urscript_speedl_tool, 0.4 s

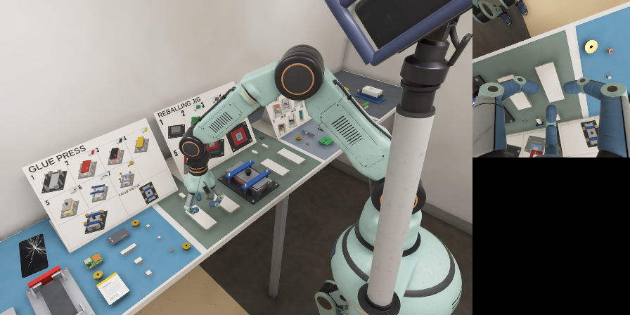R -121 743 740, 1 100 0, -100 1 6, 42, tips 0 -29 133, 25 15 133, -25 15 132. Base. Camera 839, -1 59 80, 100 1 0

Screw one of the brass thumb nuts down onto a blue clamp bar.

speedl(in_tool([0.198, 0.101, 0.064, 0.01, -0.02, -1.38]), a=5)
rq_move(179)
set_thumb([0.000, 0.000, 0.000])
set_index([0.000, 0.000, 0.000])
set_middle([0.000, 0.000, 0.000])
set_base([0.000, 0.000, 0.000])
